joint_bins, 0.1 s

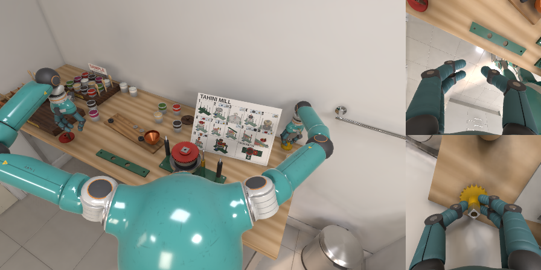R joints 77 77 -75 54 100 -80 -98, 519 -565 40, 0 -1 -100, -2 100 -1, 16, tips 0 -18 146, 12 16 147, -12 15 147. L joints 99 101 -67 97 -71 104 -76, 401 454 269, 1 0 -100, -13 -99 0, 27, tips 0 23 145, 12 -21 147, -12 -21 146. Torso joints 468. Base. Camera -296 -36 926, 70 -5 -71, -4 -100 3

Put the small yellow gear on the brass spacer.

128 128 128 128 128 128 128 0 128 127 128 128 127 128 128 129 128 128 128 128 128 128 128 128 55 128 128 128 128 128 128 128 128 128 128 128 128 128
